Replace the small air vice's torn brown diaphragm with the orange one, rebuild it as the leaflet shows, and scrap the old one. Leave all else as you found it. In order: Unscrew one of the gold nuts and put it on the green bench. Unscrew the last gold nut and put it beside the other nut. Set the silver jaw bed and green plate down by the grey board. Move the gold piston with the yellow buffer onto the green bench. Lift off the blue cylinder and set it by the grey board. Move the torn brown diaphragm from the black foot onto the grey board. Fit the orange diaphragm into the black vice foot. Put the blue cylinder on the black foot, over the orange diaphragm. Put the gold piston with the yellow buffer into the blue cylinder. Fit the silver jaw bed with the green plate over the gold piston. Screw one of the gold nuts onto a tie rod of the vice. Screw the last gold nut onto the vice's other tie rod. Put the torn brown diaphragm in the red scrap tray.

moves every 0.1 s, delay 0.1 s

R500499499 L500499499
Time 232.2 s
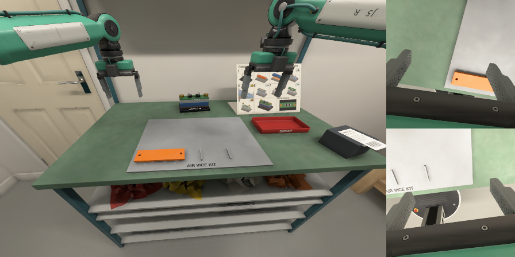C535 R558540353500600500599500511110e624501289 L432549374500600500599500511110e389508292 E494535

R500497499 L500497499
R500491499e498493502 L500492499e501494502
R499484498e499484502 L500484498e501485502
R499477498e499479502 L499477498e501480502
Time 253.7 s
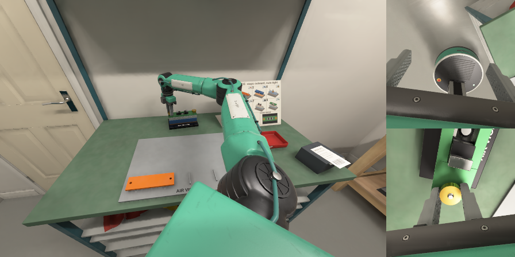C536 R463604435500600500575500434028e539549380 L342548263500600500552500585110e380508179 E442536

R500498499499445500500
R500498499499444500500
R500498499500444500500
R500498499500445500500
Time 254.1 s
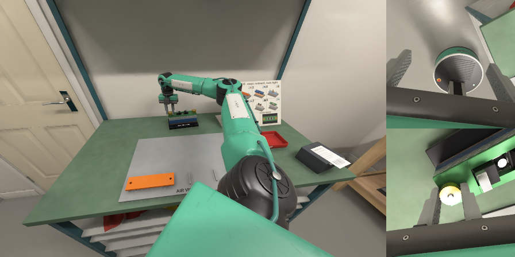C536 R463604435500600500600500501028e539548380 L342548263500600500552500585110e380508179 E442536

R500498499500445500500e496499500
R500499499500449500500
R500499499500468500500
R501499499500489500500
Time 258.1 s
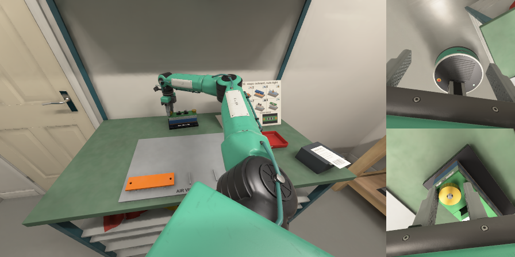C536 R463604435500600500532500595037e539544380 L342548263500600500552500585110e380508179 E442536

R500498499500500500463
R500498499
hold
hold
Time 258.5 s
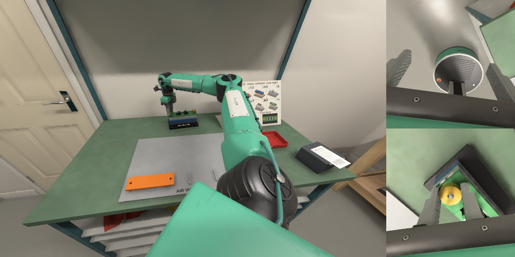C536 R463604435500600500533500595029e539544380 L342548263500600500552500585110e380508179 E442536

R501498499500496500500
R501498499500477500500
R501498499500456500500e496499500
R501498499500446500500
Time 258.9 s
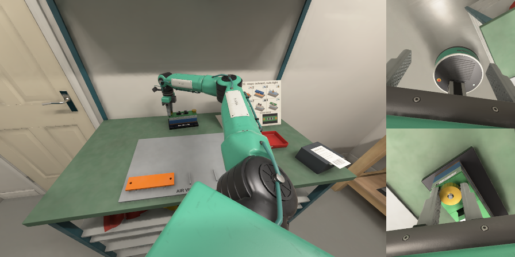C536 R463604435500600500499500600029e539544380 L342548263500600500552500585110e380508179 E442536

R501498499500444500500
R501498499500444500500
R501498499500445500500
R500498499500446500500e496500500
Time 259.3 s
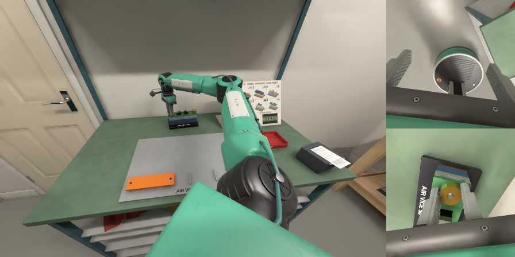C536 R463604435500600500425500566029e539546380 L342548263500600500552500585110e380508179 E442536

R500498499500445500500
R500498499499445500500
R501498499499445500500
R501498499500445500500e495500501
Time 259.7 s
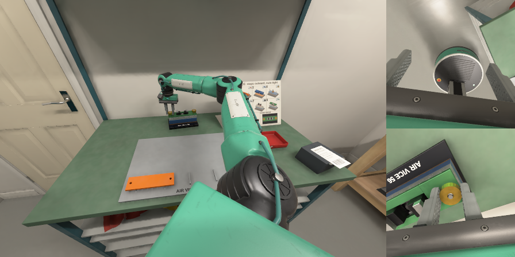C536 R463604435500600500401500489029e539546380 L342548263500600500552500585110e380508179 E442536

R501498499500444500500
R500498499500445500500
R500498499500445500500
R500498499500445500500
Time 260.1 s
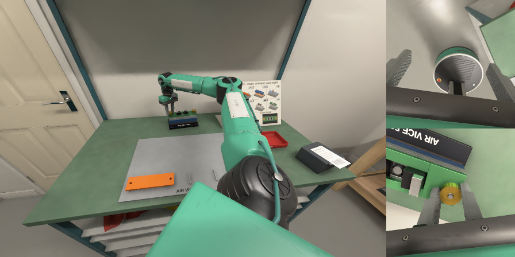C536 R463604435500600500441500419029e539547380 L342548263500600500552500585110e380508179 E442536

R500498499500444500500e496499500
R500498499500444500500
R500498499500445500500
R500498499499445500500
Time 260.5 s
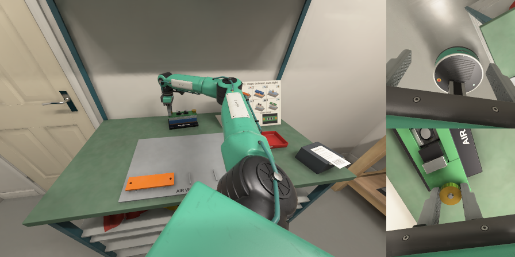C536 R463604435500600500521500402029e539548380 L342548263500600500552500585110e380508179 E442536

R500498499499445500500
R500498499499444500500e495499500
R500498499499444500500
R500498499500445500500
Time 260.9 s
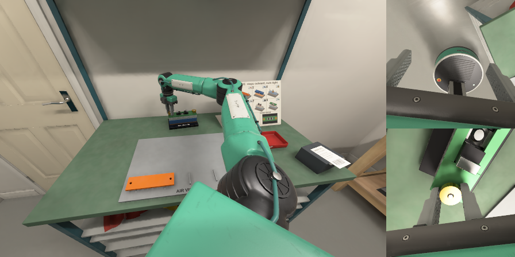C536 R463604435500600500587500451029e539548380 L342548263500600500552500585110e380508179 E442536

R500498499500445500500
R500498499500444500500
R500498499500444500500e496500500
R500498499500445500500
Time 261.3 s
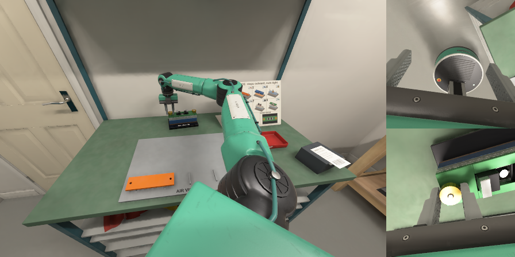C536 R463604435500600500595500532029e540549380 L342548263500600500552500585110e380508179 E442536

R500498499500449500500
R501498499500468500500
R501499499500489500500
hold
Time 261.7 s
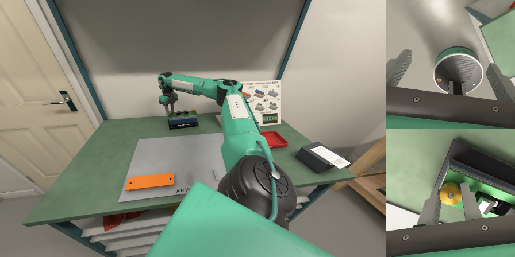C536 R463604435500600500569500573029e540550380 L342548263500600500552500585110e380508179 E442536

hold
R500499499500500499510
R500499499500500499508
R500498498500504500500
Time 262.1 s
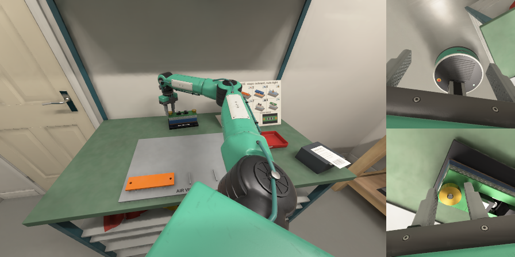C536 R463604435500600500568500573037e539549380 L342548263500600500552500585110e380508179 E442536

R501498497500523500500e497498500
R501498498500544500500
R500498498501554500500
R500499499501555500500e496498500
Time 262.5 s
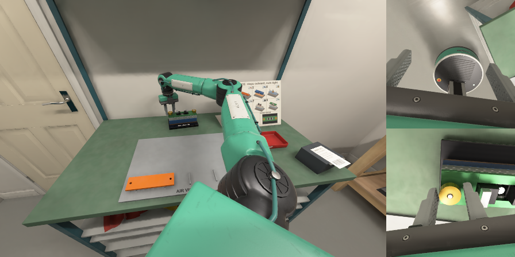C536 R463604435500600500597500526037e539549380 L342548263500600500552500585110e380508179 E442536

R500499499501555500500
R500498499500555500500
R500498498500555500500e495498500
R501498498501555500500
